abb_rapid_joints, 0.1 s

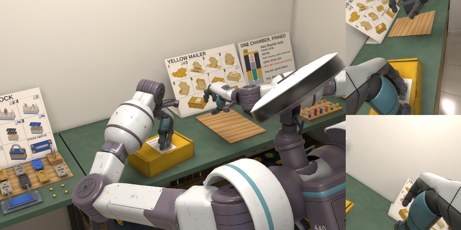R joints 132 58 -103 122 18 -60 88, 812 -185 1069, 59 4 -81, 80 5 59, 24, tips 21 28 154, 22 88 155, 9 55 93. L joints 101 31 -55 97 70 -95 11, 760 67 991, -19 20 -96, -68 68 28, 30, tips 21 -33 153, 30 -83 155, 6 -83 154. Torso joints 380. Base. Camera -561 690 1849, 80 -40 -45, -47 -88 -5
T_ROB_R: MoveAbsJ [131.6,57.9,-102.7,122.3,18.4,-59.5,87.6], vmax, fine, tool0;
T_ROB_R: g_MoveTo 23.5;
T_ROB_R: Set_thumb [21.3,27.7,153.6];
T_ROB_R: Set_index [22.2,88.5,154.8];
T_ROB_R: Set_middle [8.6,54.8,93.1];
T_ROB_L: MoveAbsJ [101.1,31.1,-54.6,96.7,69.6,-95.0,10.6], vmax, fine, tool0;
T_ROB_L: g_MoveTo 30.1;
T_ROB_L: Set_thumb [21.5,-32.8,153.3];
T_ROB_L: Set_index [29.7,-83.0,154.7];
T_ROB_L: Set_middle [5.8,-83.5,154.3];
Set_torso [380.3];
Set_base [0.0,0.0,0.0];

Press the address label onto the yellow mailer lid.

T_ROB_R: MoveAbsJ [131.6,57.9,-102.7,122.4,18.4,-59.6,87.6], vmax, fine, tool0;
T_ROB_R: g_MoveTo 23.6;
T_ROB_R: Set_thumb [21.4,27.0,153.6];
T_ROB_R: Set_index [22.1,88.6,154.8];
T_ROB_R: Set_middle [8.6,54.2,92.5];
T_ROB_L: MoveAbsJ [100.0,31.2,-54.9,96.7,69.0,-94.2,10.4], vmax, fine, tool0;
T_ROB_L: Set_index [29.8,-83.5,154.4];
T_ROB_L: Set_middle [5.8,-83.3,154.8];
Set_base [0.2,0.0,0.0];
